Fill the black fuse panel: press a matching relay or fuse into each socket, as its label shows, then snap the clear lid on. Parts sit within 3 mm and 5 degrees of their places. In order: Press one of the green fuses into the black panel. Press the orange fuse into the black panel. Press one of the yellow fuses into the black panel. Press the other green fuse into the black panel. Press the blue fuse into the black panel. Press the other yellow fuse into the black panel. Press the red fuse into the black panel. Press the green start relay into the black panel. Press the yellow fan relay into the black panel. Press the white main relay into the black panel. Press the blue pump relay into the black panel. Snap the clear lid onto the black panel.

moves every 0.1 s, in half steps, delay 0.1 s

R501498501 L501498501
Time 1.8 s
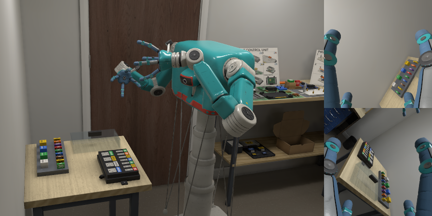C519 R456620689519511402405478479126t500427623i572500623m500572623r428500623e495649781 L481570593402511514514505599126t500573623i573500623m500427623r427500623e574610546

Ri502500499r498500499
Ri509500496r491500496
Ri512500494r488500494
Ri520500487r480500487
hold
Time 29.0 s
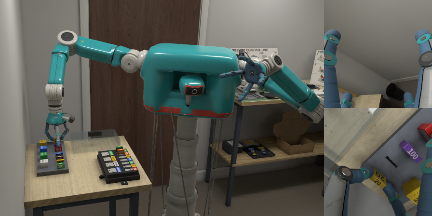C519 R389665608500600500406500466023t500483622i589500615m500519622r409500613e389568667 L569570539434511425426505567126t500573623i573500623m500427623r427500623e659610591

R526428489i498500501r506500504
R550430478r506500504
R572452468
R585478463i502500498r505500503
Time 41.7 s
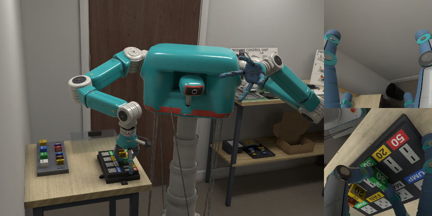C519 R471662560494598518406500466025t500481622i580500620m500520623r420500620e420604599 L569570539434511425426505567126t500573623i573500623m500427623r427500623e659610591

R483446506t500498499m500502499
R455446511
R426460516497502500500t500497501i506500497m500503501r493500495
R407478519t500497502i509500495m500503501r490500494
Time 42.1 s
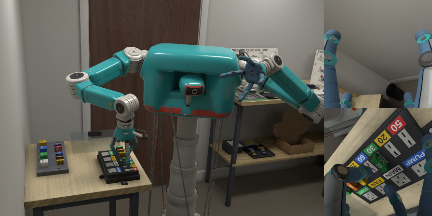C519 R466654561494598518406500466029t500479621i579500620m500522622r420500620e416599601 L570570539434511425426505567126t500573623i573500623m500427623r427500623e659610591

R403492520499500499500t500496502i513500492r489500493e443472557
R403496520499500499500i511500492m500502501r490500493e445476564
R403498520497500500500i508500494e453476560
R402498522497500500500e459478560
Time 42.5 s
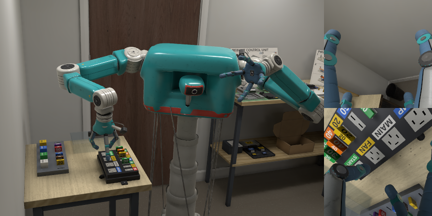C519 R446651565494599516406500466036t500475623i591500613m500524623r409500613e403594613 L569570539434511425426505567126t500573623i573500623m500427623r427500623e659610591

R403498520499500499500r497500497
R403498520497500497500i501500499r497500497
R403498520r497500497
R403500520497500500500
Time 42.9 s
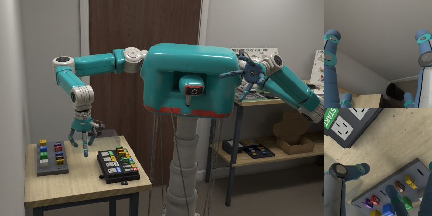C519 R424651569495599514406500466037t500475623i596500609m500525623r407500611e395589627 L569570539434511426426505567126t500573623i573500623m500427623r427500623e659610591

R407504519497500500500
R427514515497500500500
R448522510497500500500
R473514506
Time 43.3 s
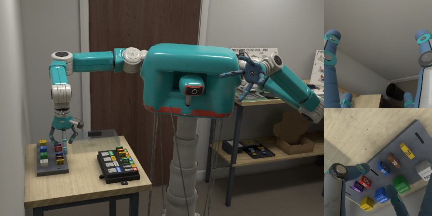C519 R406652572496599512406500466037t500475623i596500609m500525623r407500611e391586636 L569570539434511425426505567126t500573623i573500623m500427623r427500623e659610591

R492504503
hold
hold
R500512500
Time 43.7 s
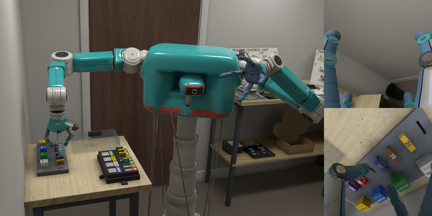C519 R401655573496599512406500466037t500475623i596500609m500525623r407500611e391587637 L569570539434511425426505567126t500573623i573500623m500427623r427500623e659610591

R500526500
R500534500
R501532501
R501526501
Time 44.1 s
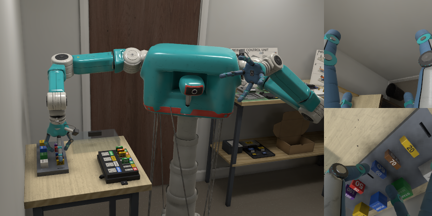C519 R401661573496599512406500466037t500475623i596500609m500525623r407500611e391589636 L569570539434511425426505567126t500573623i573500623m500427623r427500623e659610591

R500518503t500503500m500495500r497500497
R500510503t500510500m500489500
Rt500504499i499500501m500493498r498500498
R500500500t500501500i501500500m500497499r497500497
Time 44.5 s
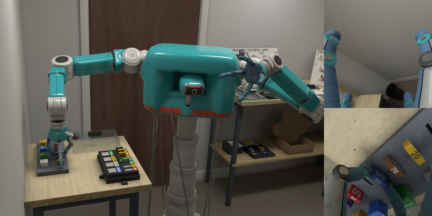C519 R401665573496599512406500466026t500480623i596500609m500520624r407500611e392591636 L569570539434511425426505567126t500573623i573500623m500427623r427500623e659610591

Rt500505498i499500501m500491496r497500498
Rt500513495i496500503m500483492r499500500
Rt500519491i494500505m500475486r503500502
R501492501i494500505r506500505
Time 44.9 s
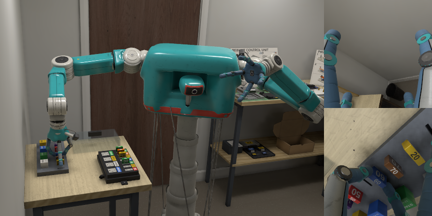C519 R401665573496599512406500466024t500481623i592500612m500518623r406500611e392592636 L569570539434511425426505567126t500573623i573500623m500427623r427500623e659610591

R501466501t500517491i496500503m500475486r506500504
R507438501i497500502r504500503
R534426498
R562432494i498500502r504500503e502474489
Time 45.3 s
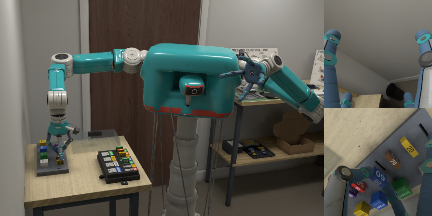C519 R403657573496599511406500466023t500482623i586500617m500518622r413500616e391589636 L569570539434511425426505567126t500573623i573500623m500427623r427500623e659610591

R583456492i497500502r502500501e509490473
R597480491e514506461
R604492489i499500500
R606496491
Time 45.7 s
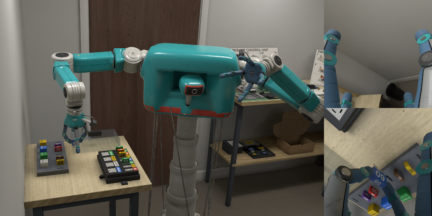C519 R422649571495599511406500466023t500482623i582500620m500518622r418500620e393586631 L569570539434511426426505567126t500573623i573500623m500427623r427500623e659610591

R606498491
R603498491
R603498491
R603498491
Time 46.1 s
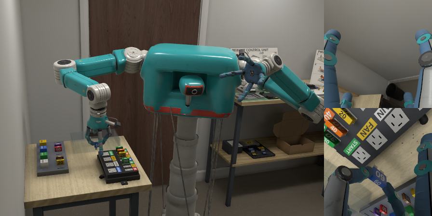C519 R444649569496599512406500466023t500482623i580500621m500518622r420500620e399592620 L569570539434511425425505566126t500573623i573500623m500427623r427500623e659610591

R603506491
R594514491
R568528494
R537534498
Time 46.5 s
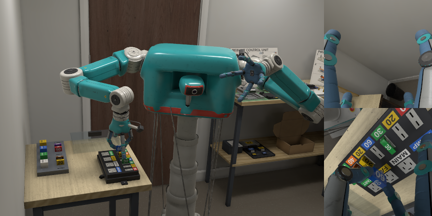C519 R466652567496599512406500466023t500482623i580500621m500518622r420500620e410598606 L569570539434511425425505566126t500573623i573500623m500427623r427500623e659610591

R514524502
hold
R500498500
hold
Rt500521487i505500497m500471482r495500497
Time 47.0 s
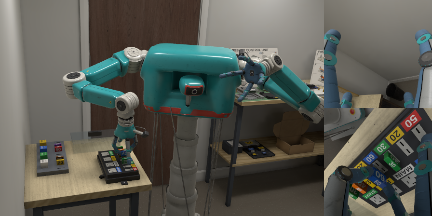C519 R469656566496599512406500466023t500482623i580500621m500518622r420500620e413601604 L569570539434511425426505567126t500573623i573500623m500427623r427500623e659610591

R499502501499500501500t500530478m500460467
R499506501499502501500t500532475m500458462
R500508500499502501500t500532475m500457461
R500508500
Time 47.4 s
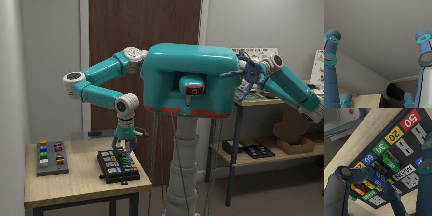C519 R468657566495599511406499467022t500483622i584500618m500518622r415500618e413602604 L569570539434511425426505567126t500573623i573500623m500427623r427500623e659610591

R500508500t500531476
R499508501
R500504503
hold
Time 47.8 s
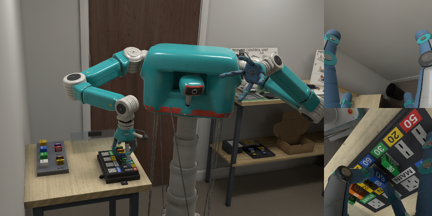C519 R468659566495599511406499467022t500483622i585500618m500518622r415500617e413603604 L569570539434511425426505567126t500573623i573500623m500427623r427500623e659610591

hold
R501506501
R500512503
R500518503
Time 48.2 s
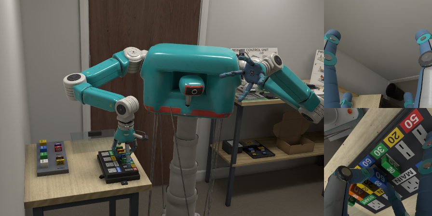C519 R468660566495599511406498467022t500483622i585500618m500518622r415500617e413603604 L569570539434511425426505567126t500573623i573500623m500427623r427500623e659610591

R502522504
R500520503
R499520504
Rt500530477m500457460r502500501
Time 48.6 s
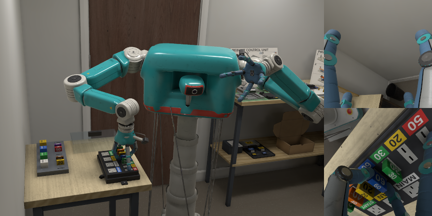C519 R469663566495599510406498467022t500483621i585500617m500518622r414500617e414605605 L570570539434511425426505567126t500573623i573500623m500427623r427500623e659610591

hold
hold
R497510503r504500503e500498500
R497500503t500524484i501500500m500464473r504500502
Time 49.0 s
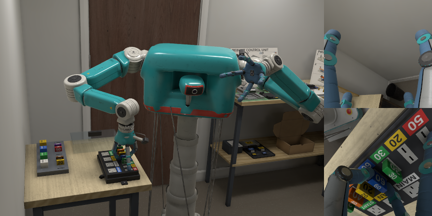C519 R469663566495599510406498467022t500483621i586500617m500518622r413500616e414605605 L570570539434511425426505567126t500573623i573500623m500427623r427500623e659610591

R497500503t500509496i499500500m500485494r501500501
R499500504t500499500i501500500m500501500r497500498
R499498504t500499500m500502500r498500499
R497494503t500501499m500499499
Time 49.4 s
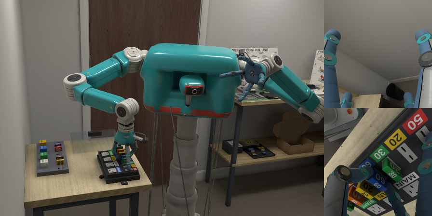C519 R469662566495599511406499467024t500482622i585500618m500519623r414500617e413603604 L569570539434511425426505567126t500573623i573500623m500427623r427500623e659610591

R493470502t500500499i499500501m500500499
R483444501t500497500i499500501m500503500
R452442494501500501500t500498499i500500501
R422458491t500498500i504500497m500504500r497500498
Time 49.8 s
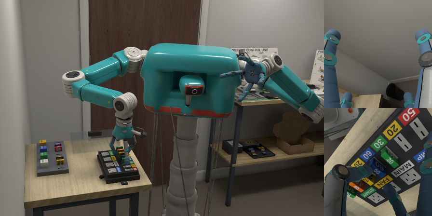C519 R466655566495599511406499467029t500479622i585500617m500522622r413500616e412600605 L569570539434511425426505567126t500573623i573500623m500427623r427500623e659610591

R405476489503500500500t500498501i505500496m500503500r495500496
R399490489503500500500t500498501i504500497r493500494
R397496488503500500500t500498501i509500493r494500495
R399498489504500501500t500498501r494500495
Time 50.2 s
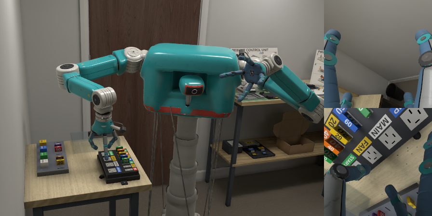C519 R445651564495599513406499467035t500476622i587500616m500525623r410500614e404594613 L569570539434511425426505567126t500573623i573500623m500427623r427500623e659610591

R399498489i506500495
R399498489503500500500i503500497
R396500490503500500500i502500498r498500498
R402504489503498503500i502500498
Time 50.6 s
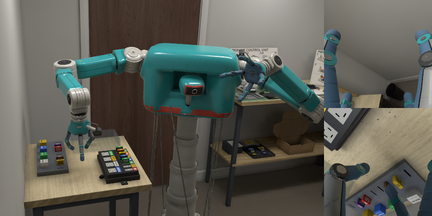C519 R422651561495599516406500467037t500475623i594500610m500525623r405500609e399592619 L569570539434511425426505567126t500573623i573500623m500427623r427500623e659610591

R422512491503498503500
R443518494i501500499r498500498e500500500
R470514497
hold
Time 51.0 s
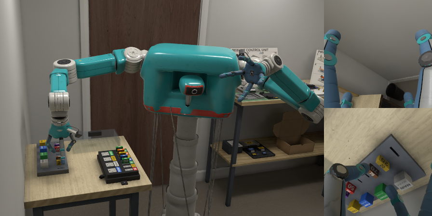C519 R407655559494598518406500466037t500475623i596500609m500525623r405500610e398591621 L569570539434511425426505567126t500573623i573500623m500427623r427500623e659610591

hold
hold
hold
R500512503
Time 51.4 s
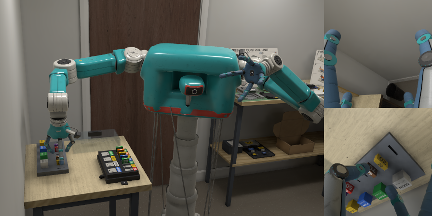C519 R407655559493598518406500466037t500475623i596500608m500525623r405500610e398591620 L569570539434511425426505567126t500573623i573500623m500427623r427500623e659610591

R501528501
R501536501
R501536501
R500528503500502500500
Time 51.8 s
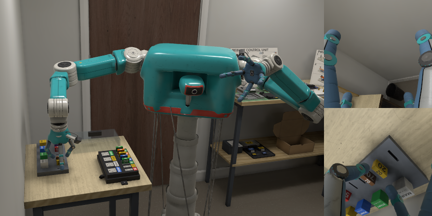C519 R407661559494598518406500466037t500475623i596500608m500525623r405500610e399594620 L569570539434511425426505567126t500573623i573500623m500427623r427500623e659610591

R499518501t500505500m500497501r498500498
R500508500t500511500m500490501
R501502501t500505498i499500501m500494498r499500499
Rt500503500i501500500m500497500r498500498
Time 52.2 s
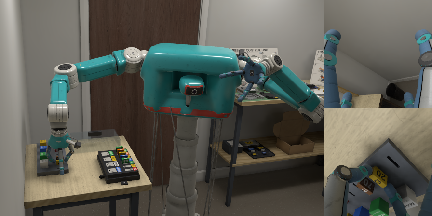C519 R407665559494598518406500467027t500481624i596500608m500521624r406500610e400596620 L569570539434511425426505567126t500573623i573500623m500427623r427500623e659610591

Rt500506497i499500501m500491496r499500499
Rt500514494i496500504m500482492r501500501
Rt500519490i494500505m500473485r503500503
R501492501i494500505r505500504
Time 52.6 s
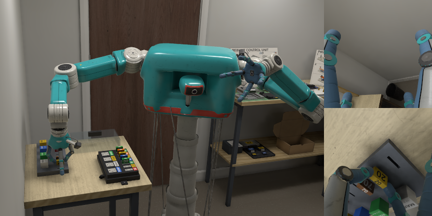C519 R407665559494598518406500467024t500482623i593500611m500520623r407500612e399596620 L569570539434511425426505567126t500573623i573500623m500427623r427500623e659610591

R501468501i494500504r506500504
R507440501i495500504r505500504
R531428498i495500503r505500503
R559432497i495500503r505500503
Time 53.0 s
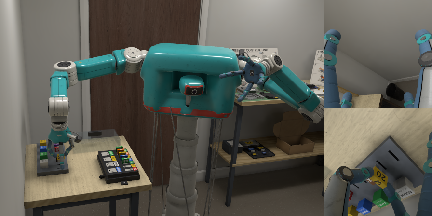C519 R408657559494598518406500467023t500483623i587500616m500519623r413500616e399594620 L569570539434511425426505567126t500573623i573500623m500427623r427500623e659610591

R583454494
R596478492i496500502r504500502e521498465
R602492492i496500502r504500502
R604496492500498500500
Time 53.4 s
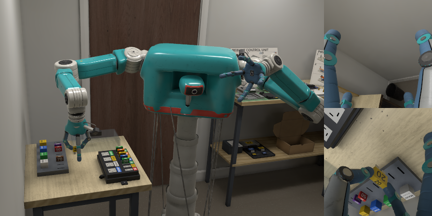C519 R426649557493598518406500467023t500483623i582500619m500519623r418500619e401591616 L569570539434511425426505567126t500573623i573500623m500427623r427500623e659610591

R604498492i496500502r504500502
R603498493
R605498495
R604498492i497500501r503500501
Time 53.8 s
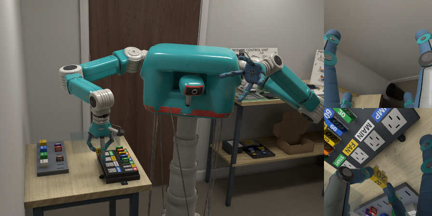C519 R449649556493598518406500466023t500483623i578500621m500519623r422500621e409594606 L569570539434511425426505567126t500573623i573500623m500427623r427500623e659610591

R600504491
R593514493e559516456
R568526497e544512470
R537532498e526518486
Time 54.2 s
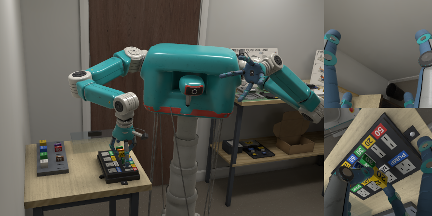C519 R470652554493598518406500466023t500483623i575500622m500519623r425500622e421598596 L569570539434511425425505566126t500573623i573500623m500427623r427500623e659610591

R514522499
R503506503
R500498503500498500500
hold
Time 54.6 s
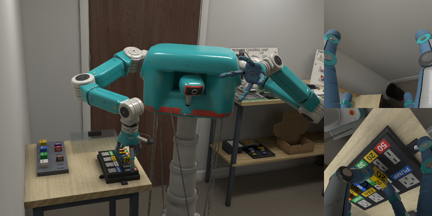C519 R473656554493598518406500466023t500483623i575500622m500519623r425500622e424600595 L569570539434511425426505567126t500573623i573500623m500427623r427500623e659610591

hold
R500504503t500521488i501500500m500470481r499500500
R501508501499502499500t500530478i502500499m500459465r498500499
R501510501t500532475i501500500m500457460r499500500
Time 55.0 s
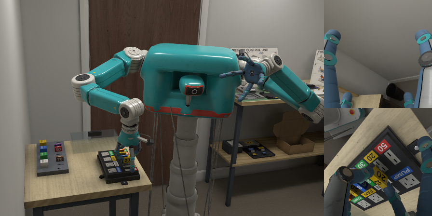C519 R473657554493598518406500466023t500483623i576500622m500519623r424500622e424600595 L569570539434511425426505567126t500573623i573500623m500427623r427500623e659610591

R501508501t500532474
R500508503t500531475i499500500m500456459r501500500
R499506501
R500504500
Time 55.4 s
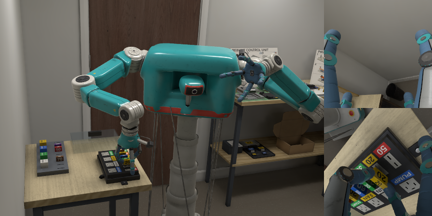C519 R473659554494598517406500466022t500484622i576500622m500519623r424500622e424602595 L569570539434511425426505567126t500573623i573500623m500427623r427500623e659610591

hold
hold
hold
R499508504
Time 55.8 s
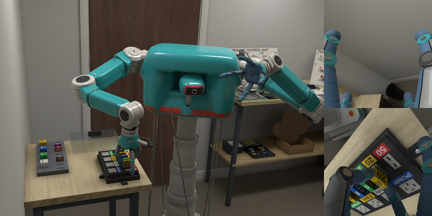C519 R473659554494598517406500466022t500484622i575500622m500519623r425500622e425602595 L569570539434511425426505567126t500573623i573500623m500427623r427500623e659610591

R499516504
R499518504
R499522504
R499526504t500530477m500456459
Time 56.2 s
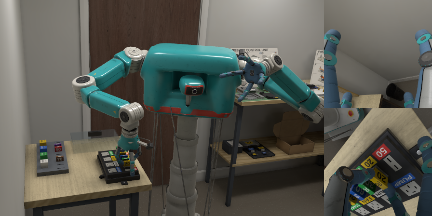C519 R473661554494598517406500466021t500485621i575500622m500520623r425500622e425603595 L570570539434511425426505567126t500573623i573500623m500427623r427500623e659610591

R497528506
hold
hold
hold
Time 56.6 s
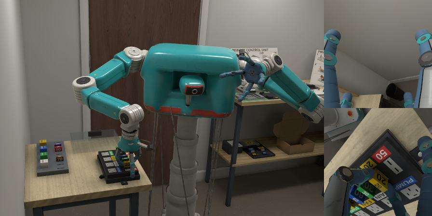C519 R473662554494598516406500466021t500484621i575500622m500519622r424500621e425604596 L570570539434510425426505567126t500573623i573500623m500427623r427500623e659610591

hold
R497510503
R496500504t500525483m500463473
R499500504t500509496m500485494
R499500504t500499500m500501500
R499498504t500499500m500502500
